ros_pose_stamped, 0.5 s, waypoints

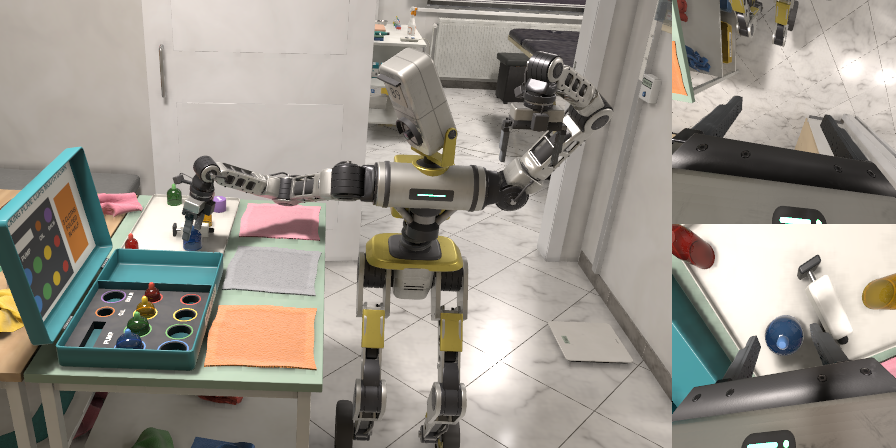R -17 -670 58, -6 -25 -97, -97 24 0, 70. L 287 184 441, 0 0 -100, 0 100 0, 110. Base. Camera 1758 -276 955, -90 1 -43, -1 100 5
right_pose: {position: {x: -0.0174, y: -0.6700, z: 0.0576}, orientation: {x: 0.611, y: -0.781, z: 0.081, w: 0.102}}
right_gripper: {position: 0.0702}
left_pose: {position: {x: 0.2873, y: 0.1840, z: 0.4413}, orientation: {x: 0.001, y: 1.000, z: -0.001, w: 0.000}}
left_gripper: {position: 0.1100}
base: {forward: 0.0000, left: 0.0000, turn_left: 0.000}

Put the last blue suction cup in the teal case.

right_pose: {position: {x: -0.0166, y: -0.6695, z: 0.0454}, orientation: {x: 0.608, y: -0.783, z: 0.081, w: 0.103}}
left_pose: {position: {x: 0.2875, y: 0.1842, z: 0.4409}, orientation: {x: 0.000, y: 1.000, z: -0.001, w: 0.000}}
